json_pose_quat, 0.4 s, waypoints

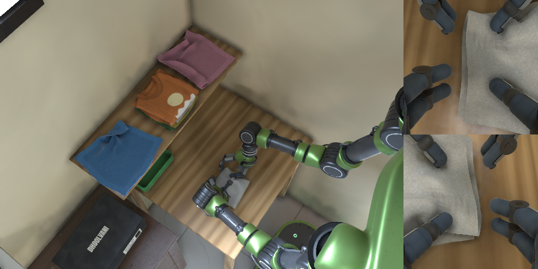R 540 -46 830, 40 53 -75, 88 0 47, 39, tips 0 -28 145, 12 28 146, -12 28 147. L 537 31 830, 40 -53 -75, -88 0 -47, 39, tips 0 28 145, 12 -28 146, -12 -28 147. Base. Camera 204 497 2493, 29 -34 -90, -81 -58 -4
{"right": {"position": [0.540, -0.046, 0.830], "rotation": [0.026, -0.611, -0.708, -0.354], "gripper": 0.039, "thumb": [0.000, -0.028, 0.145], "index": [0.012, 0.028, 0.146], "middle": [-0.012, 0.028, 0.147]}, "left": {"position": [0.537, 0.031, 0.830], "rotation": [0.025, 0.613, -0.706, 0.352], "gripper": 0.039, "thumb": [0.000, 0.028, 0.145], "index": [0.012, -0.028, 0.146], "middle": [-0.012, -0.028, 0.147]}, "base": [0.000, 0.000, 0.000]}

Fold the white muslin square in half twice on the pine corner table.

{"right": {"position": [0.531, -0.011, 0.830], "gripper": 0.042, "thumb": [0.000, -0.032, 0.146]}, "left": {"position": [0.529, 0.066, 0.828], "rotation": [0.024, 0.613, -0.706, 0.352], "gripper": 0.041, "thumb": [0.000, 0.029, 0.145], "middle": [-0.012, -0.028, 0.146]}}
